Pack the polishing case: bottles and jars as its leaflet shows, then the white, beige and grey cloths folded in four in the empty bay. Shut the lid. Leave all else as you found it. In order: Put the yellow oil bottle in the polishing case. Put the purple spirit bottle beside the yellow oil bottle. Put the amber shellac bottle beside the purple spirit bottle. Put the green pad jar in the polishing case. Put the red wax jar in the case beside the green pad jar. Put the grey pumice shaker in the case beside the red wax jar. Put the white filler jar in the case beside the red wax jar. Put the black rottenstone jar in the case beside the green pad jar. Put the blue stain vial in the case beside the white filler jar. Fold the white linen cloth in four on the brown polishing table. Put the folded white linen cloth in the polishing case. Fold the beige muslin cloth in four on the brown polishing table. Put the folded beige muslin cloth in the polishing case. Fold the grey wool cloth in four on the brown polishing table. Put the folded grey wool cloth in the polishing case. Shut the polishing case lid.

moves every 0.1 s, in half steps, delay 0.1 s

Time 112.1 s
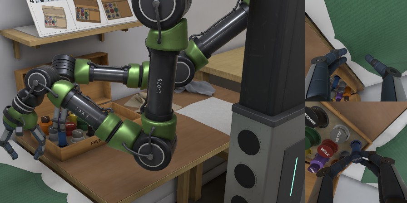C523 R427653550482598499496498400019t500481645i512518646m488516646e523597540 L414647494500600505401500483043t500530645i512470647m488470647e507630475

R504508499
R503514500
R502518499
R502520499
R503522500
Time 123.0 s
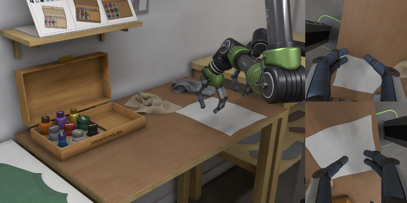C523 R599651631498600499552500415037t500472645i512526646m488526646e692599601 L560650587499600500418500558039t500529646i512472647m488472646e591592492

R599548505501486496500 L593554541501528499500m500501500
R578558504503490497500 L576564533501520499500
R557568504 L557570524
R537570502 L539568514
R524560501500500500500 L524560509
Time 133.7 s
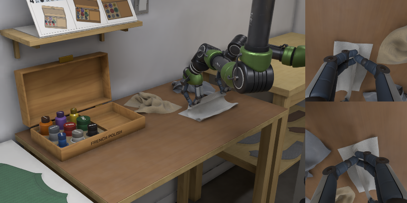C523 R586664667500600500554500416000t500496641i512506644m488506644e667602605 L546664631500600500425500566000t500505642i512495644m488494644e582602535

R526458472 L526460472
R524458471 L524460471
R524458471 L526460469
R524460471 L527460468
R527466471 L530468465
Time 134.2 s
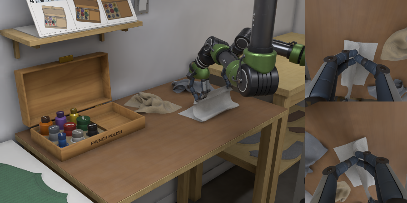C523 R591655662500600500554500416000t500496641i512506644m488506644e674602601 L552655625500600500425500566000t500505642i512495644m488494644e583602528

R526476469 L531478464
R526486469 L534490461
R523496472 L533500462
R509512487 L518514478
R496526504 L500528494
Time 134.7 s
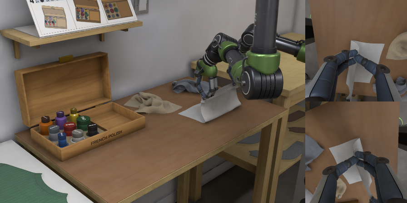C523 R596650656500600500554500416000t500496642i512506644m488506644e680601598 L558651617500600500425500566000t500505642i512495644m488494644e584601520

R482536519 L485534513
R475538526 L478536523
R474538528 L475536526
R474538528 L477536525
R474536528 L477534525
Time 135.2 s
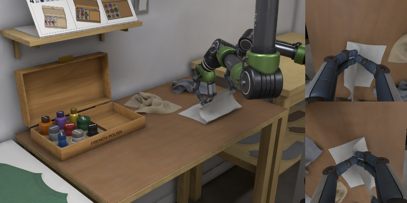C523 R593657659500600499554499416000t500496642i512506644m488506644e676602600 L556658619500600500425500566000t500505642i512495644m488494644e584602523

R475536526 L475534523500500500500
R473536526 L474534525
R473536526 L475534523
R474536528 L475534526
R474536528 L477534525
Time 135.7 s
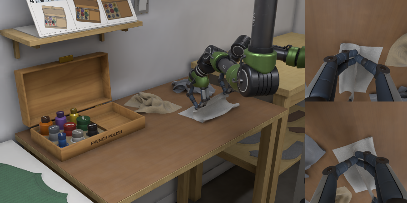C523 R587665665500600499554499416000t500496642i512506644m488506644e669602604 L551666625500600499425501566000t500505642i512495644m488494644e583602530

R477534525 L478530523
R481528520 L482524519
R488516513 L489516512
hold
hold
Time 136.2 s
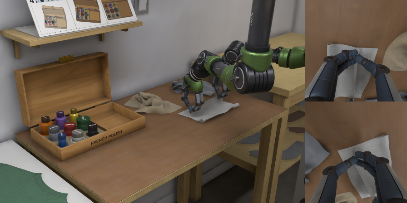C523 R582672670500600499554499416000t500496642i512506644m488506644e663602608 L546672630500600499425501566000t500505642i512495644m488494644e582602536

hold
hold
hold
R499500501t500518489i500486493m500484492 L499498501t500482490i500514493m500515493
R496500504t500507497i500495498m500494498 L496498504t500493497i500505498m500506498
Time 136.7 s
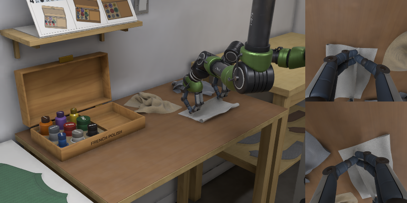C523 R582672670500600500554499416000t500496642i512506644m488506644e662602608 L546672630500600500425500566000t500505642i512495644m488494644e582602536

R495500506t500493502i500505501m500505501 L495498506t500506503i500494502m500495502
R495498506t500488504i500510503m500509502 L495500506t500511504i500490503m500491503
R495498506t500483504i500514502m500514502 L495500506t500516503i500486502m500486502
R496498504t500491503i500508502m500508502 L495498506t500508501i500493501m500493501
R494500503t500492501i500508501m500508501 L495498506t500509500i500491500m500492500
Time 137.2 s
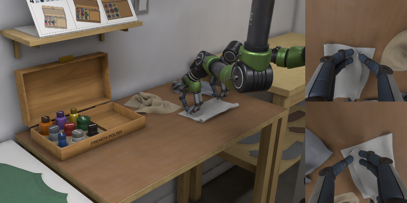C523 R581672672500600499554499416017t500482645i512516646m488516646e661602609 L545672631500600500425501566016t500517645i512484646m488484647e581602537

R493500504t500496500i500504500m500504500 L493498504t500504500i500496500m500496500
R495498506t500493500i500507500m500507500 L493498504t500507500i500492500m500493500
R493498507t500498500i500503500m500503500 L495498506t500504500i500496500m500496500
R495498506t500496500i500504500m500504500 L495498506t500504500i500495500m500495500
R493498507m500503500 L493498507
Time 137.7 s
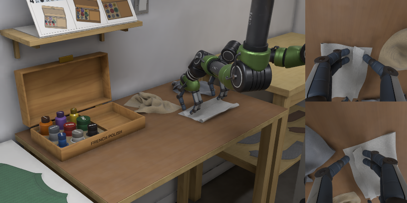C523 R579672673500600499554499416031t500475646i512523647m488523647e660602610 L543672633500600500425501566032t500525645i512476647m488477647e581602539

R488496513 L488498513
R481492520 L481494520
R473482529 L470484529
R470468535 L463470531
R477452530 L463450522
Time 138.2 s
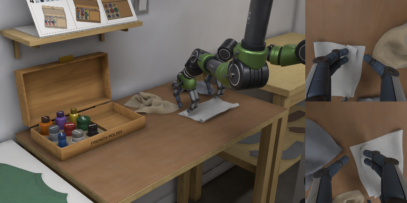C523 R576670677500600499554499416036t500473646i512526647m488526647e656601613 L539671637500600500425500566036t500527645i512474647m488474647e579602543

R489438520500502500500 L469436507
R509438508501512501500 L476434488500492500500
R526446502501522501500 L479442470500482500500
R538460500500532500500 L483454457500472500500
R542470499500538500500 L483462451500466500500
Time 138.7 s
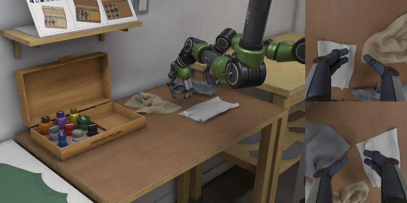C523 R576659681500600500547500412036t500473646i512526647m488526647e654601615 L533659636501600500421501562036t500527645i512474647m488474647e578602545

R547478497500542500500 L483470448499462501500
R547482497501544499500 L483472448499460501500
R549482497501544499500 L484472447499460501500
R548482496500544500500 L484472447500462500500
R548480496500544500500 L484472444500462500500
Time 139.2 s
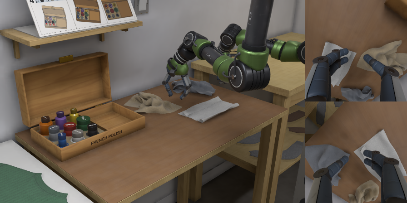C523 R585655681500600500518500402036t500473646i512526647m488526647e658602612 L529652626500600500408500538036t500527645i512474647m488474647e580602540

R548482496500544500500 L483472445500462500500
R549482497501542499500 L484472447499462501500
R549482497500542500500 L483472448499462501500
R544482497500540500500 L484474452499466501500
R539486496499534499500 L487478458500470500500
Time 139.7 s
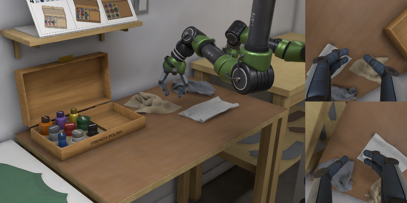C523 R595651680499600500487500401036t500473646i512526647m488526647e661602610 L525647615500600500401500511036t500527645i512474647m488474647e581602536

R525490496499522499500 L492486471500480500500
hold
R504496498501504499500
L501498499
hold
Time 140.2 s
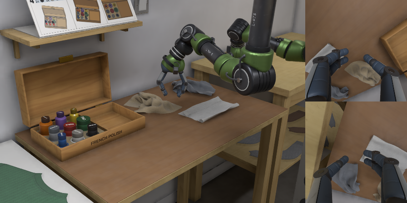C523 R599650680500600500474500403036t500473646i512526647m488526647e662602609 L524645610500600500400500500036t500527645i512474647m488474647e582602535

R501500499500500500500
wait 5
R503498497
hold
hold
hold
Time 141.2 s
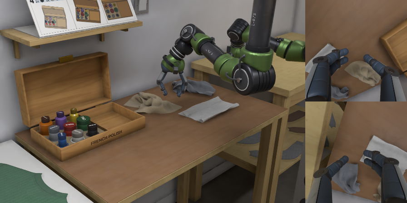C523 R599650680500600500474500403036t500473646i512526647m488526647e662602609 L524644610500600500400500500036t500527645i512474647m488474647e582602535

hold
R493508490500488500500t500504499i500498499m500497499 L517512508500510500500t500498500i500502500m500502500
R484518479500474500500t500508498i500495499m500494499 L533524520500522500500t500493498i500506499m500506499
R475526468500464500500t500503499i500498499m500498499 L548536528500532500500t500498500i500501500m500502500
R473530464500458500500t500509497i500493498m500493498 L552538532500536500500t500490497i500508498m500508498
R473532461500456500500t500501501i500498501m500498501 L556542533500538500500t500499501i500502500m500502500
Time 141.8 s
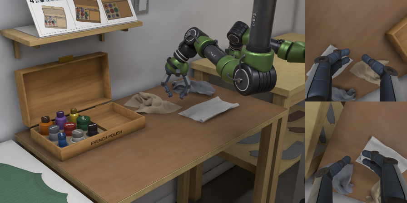C523 R596653676500600500488500401027t500478645i512522646m488522646e663602608 L529649614500600500401500513029t500523645i512477646m488477646e582602534

R473532461499456501500t500503500i500498500m500498500 L556542533500538500500t500496499i500504499m500504499
R472530463500456503500t500511497i500492498m500491498 L556542533500538500500t500489496i500510497m500510497
R470530464500456503500t500503501i500497501m500496501 L556542533500538500500t500498501i500503501m500503501
R472532463501456501500i500498501 L556542533501538499500t500500503i500501502m500501502
R472532463500456500500t500499503i500499502m500498502 L555542535503538500500t500502503i500500502m500500502
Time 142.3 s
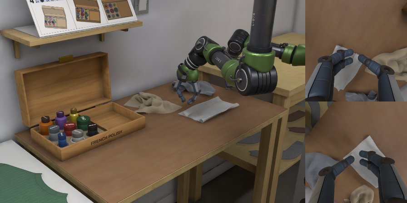C523 R590660669500600500520500402012t500486644i512516646m488515646e667602606 L541658621500600499408500539013t500514643i512485645m488485645e583602532

R472534466500458500500t500501500i500499500m500498500 L553544534503538500500t500499500i500501500m500501500
R471536470499460501500t500509496i500493498m500492497 L548548534500536500500t500490496i500508497m500508497
R474546478499472501500t500501500i500497500m500499500 L536554528500526500500t500499500i500503500m500502500
R476554488t500498501 L522558523t500497499i500503499m500503499
R480552495500494500500i500501501m500502501 L511554518t500504502i500499501m500498501
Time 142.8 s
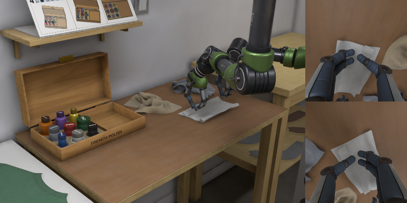C523 R584668663500600500546500411006t500489644i512512646m488512646e667602605 L550668628499600499420500560006t500511644i512488645m488488645e582602534

R484544499 L500542514t500497499i500502499m500502499
R486526506 L493526513t500503501i500498501m500498501
R484512515 L486512515t500497499i500501500m500502500
R481502520 L482502519t500503501i500498501m500499501
R480500522 L480500522t500502501i500499501m500499501
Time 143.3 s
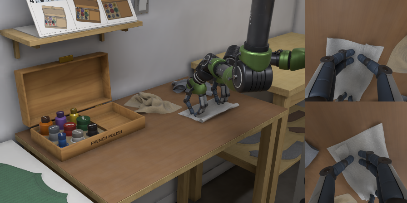C523 R580675664500600500547500412010t500486645i512513646m488513647e663602607 L549675632499600500421500561006t500512644i512488646m488488646e581602538

R478498523 L478498523
R478498523 L478498523
R478498523 L478498523
R480498522 L480498522
R480498522 L480498522
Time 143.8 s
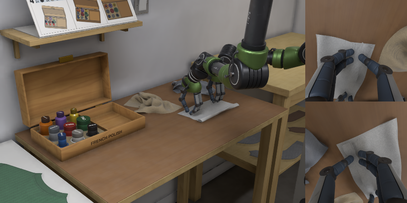C523 R576675669500600500547500412010t500486645i512513646m488513647e658602611 L545675637500600500421500561010t500514645i512487647m488487647e580602544

R480498522 L478498521
R480498522 L478498523
R478498523 L478498523
R480494522 L480494522
R481488520 L481490518
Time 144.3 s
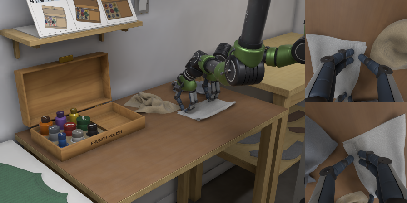C523 R571675674500600500547500412010t500486645i512513646m488513647e652601614 L540675642499600500421500561010t500514645i512487647m488487647e578601549

R489480515 L486480512
R495474509 L490474507
R497468506 L494468503
R499466504 L496466502
R499466504 L497466500
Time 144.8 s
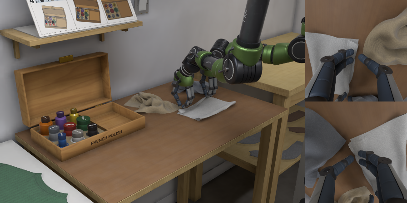C523 R569671677500600500547500412010t500486645i512513646m488513647e649600616 L537671644499600500421500561010t500514645i512487647m488487647e577600552

R500468503 L497468500
L499478499
R501488499
hold
hold
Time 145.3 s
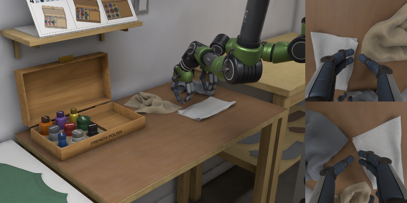C523 R569666678500600500547500412010t500486645i512513646m488513647e649600616 L537666645499600500421500561010t500514645i512487647m488487647e577601552

hold
R517498488501494501500t500496500i500504500m500504500 L514498485500502500500t500504500i500497500m500496500
R533500476501488501500i500505500 L527500471501506499500i500496500m500495500
R548500466500484500500t500494500i500507500m500507500 L541500459501508499500t500507500i500493500m500493500
R555500461500484500500i500504500m500504500 L547500453500508500500t500504500i500496500m500496500
R557500460500482500500t500493500i500506500m500507500 L547500453500508500500t500507500i500493500m500493500
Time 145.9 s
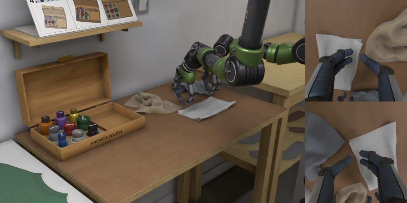C523 R572666675500600500552500414018t500482645i512517646m488517647e655601613 L540666641500600500422500563018t500518645i512483647m488483647e578601547

R555502461500482500500t500496500i500504500m500504500 L545500455500508500500t500504500i500496500m500496500
R554502463500482500500t500493500i500507500m500508500 L545502455500508500500t500507500i500492500m500493500
R553504464500482500500t500496500i500504500m500504500 L545502455500508500500t500503500i500496500m500496500
R551514463500484500500t500494500i500507500m500507500 L544512456t500506500i500493500m500493500
R548524463500486500500m500504500 L540522458501506499500
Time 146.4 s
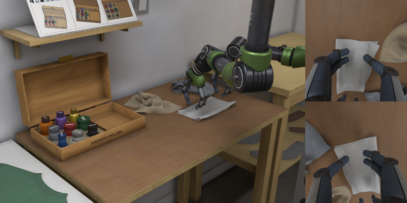C523 R584666667500600500562500422035t500473645i512525647m488526647e667602606 L550666632500600500426500568035t500527645i512474647m488475647e582602536

R537536469t500497500 L533536465
R528544476 L525546474m500499500
R515544484 L515544484
R510536490 L510536490
R504522493 L504520493
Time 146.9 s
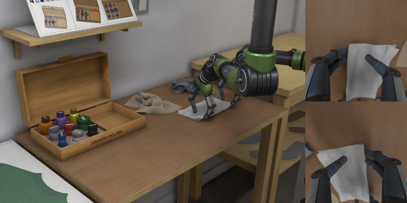C523 R591674661500600500567500426044t500469645i512530647m488529647e674602601 L556674625500600501428500569044t500531645i512470647m488470647e583602529

hold
L503504497
Rt500502500i500498500m500498500 L503504497
R501502499t500507498i500496499m500496499 Lt500495499i500504499m500504499
Rt500513496i500491498m500491498 Lt500488497i500509498m500509498
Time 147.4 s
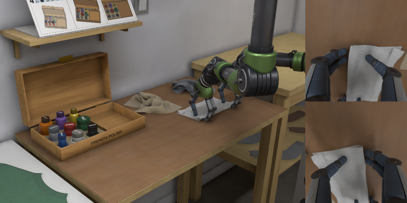C523 R592676661500600500567500426043t500469645i512529646m488529646e674602601 L556676625500600501428499569044t500531645i512470647m488471647e583602529

Rt500516495i500487497m500487497 Lt500482495i500514497m500514497
Rt500510498i500491499m500491499
Rt500506499i500493499m500493499 Lt500492499i500507499m500508499
Rt500501501i500498500m500497500 Lt500499501i500503500m500503500
Rt500499502i500500501m500499501 Lt500502502i500500501m500500501
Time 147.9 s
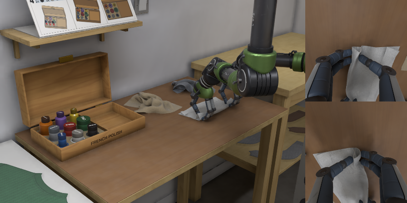C523 R592677661500600500567500426015t500485641i512517644m488517644e674602601 L556677624500600501428500569013t500514641i512483644m488484644e583602529

Rt500490504i500506503m500507503 Lt500505503i500497502m500497502
Rt500495503i500503502m500503502 Lt500507503i500496502m500495502
Rt500501500i500499500m500499500 Lt500507503i500496502m500495502
Rt500506499i500495499m500495499 Lt500503502i500499501m500499501
Rt500512496i500490497m500490497 Lt500496499i500503499m500503499
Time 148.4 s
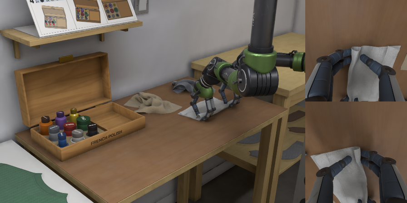C523 R592676661500600500567501426020t500481644i512519646m488518646e674602601 L557676624500600501428500569020t500518644i512482646m488482646e583602529

Rt500514494i500488496m500488496 Lt500489496i500509497m500510497
Rt500509497i500492498m500492498 Lt500484494i500512496m500513496
Rt500501500i500498500m500498500 Lt500489496
Rt500498502i500501501m500501501 Lt500497500i500504500m500504500
Rt500498502i500501501
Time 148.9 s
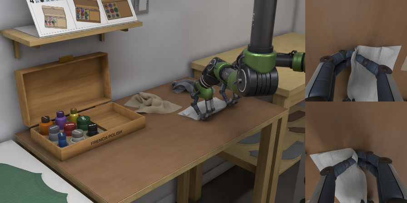C523 R592676661500600500567500426000t500492641i512510644m488509644e674602601 L556677624500600501428500569000t500507641i512490643m488491643e583602529

Rt500498502i500501501m500501501 Lt500500501i500501501
Rt500503499i500497499m500497499 Lt500494498i500506498m500506498
Rt500510496i500492497m500492498 Li500506498
Rt500516491i500486494m500486494 Lt500487494i500511496m500511496
Rt500519489i500484493m500484493 Lt500484492i500514494m500514494
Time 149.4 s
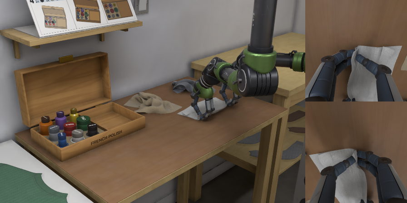C523 R592676661500600500567500426000t500492642i512510644m488509644e674602601 L556676624500600501428500569000t500507642i512491644m488491644e583602529

Rt500520488i500483492m500483492 Lt500480489i500517492m500517492
Lt500479488i500518491m500518491
hold
Rt500520488m500482491
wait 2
R503488497 L500486497
R504474496 L501474496
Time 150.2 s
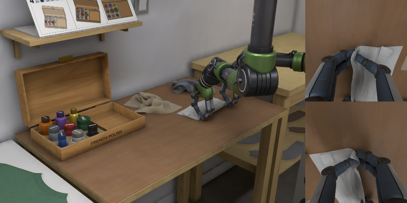C523 R592676661500600500567500426000t500493642i512508644m488509644e674602601 L557676624500600501428500569000t500506642i512491645m488492644e583602529

R507456493 L501456496
R508444491 L503446494i500518491m500518491
R510438490 L504438493
R511436488 L505436491
R514436485 L508436488
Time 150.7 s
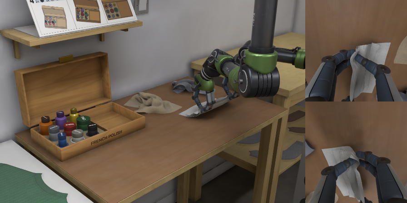C523 R593667659500600500567500426000t500493642i512508644m488509644e676602599 L557667624500600501428500569000t500505641i512491644m488492644e583602527

R516436482500502500500 L509436487
R519438480500504500500 L512438484
R522440477500506500500 L515440481
R523442475500506500500 L518442478
R526444472500506500500 L519442477
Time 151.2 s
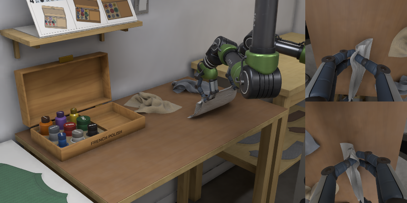C523 R596654656499600500565501424000t500493642i512508644m488509644e681601597 L559654621500600501428500569000t500505641i512491644m488492644e584602523

R525444474500506500500 L519444477
R525446474500506500500 L518448475
R520454478 L516454477
R516464480499504499500 L514464483
R511478488 L508476488
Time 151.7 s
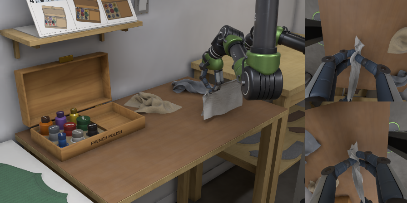C523 R601643650499600501562501422000t500493642i512508644m488509644e686599594 L563643616500600501428500570000t500505641i512491644m488492644e583601519

R505488494
hold
hold
hold
hold
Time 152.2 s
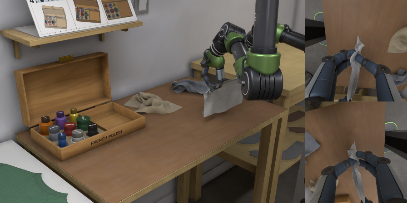C523 R602641649500600500562500421000t500493642i512508644m488509644e687599594 L563641615500600501428500569000t500505641i512491644m488492644e583601518

hold
hold
hold
hold
hold
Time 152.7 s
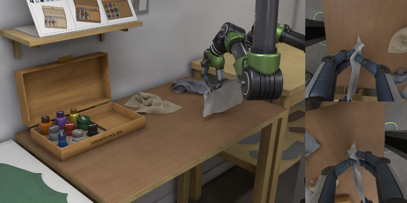C523 R602641649500600500562500421000t500493642i512508644m488509644e687599594 L563641615500600501428500569000t500505641i512491644m488492644e583601518

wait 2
R491500489 L491500489
R482502478 L481502477500498500500
R472504466 L470504464
R466506457 L465504459499496501500
R464506453 L462506456
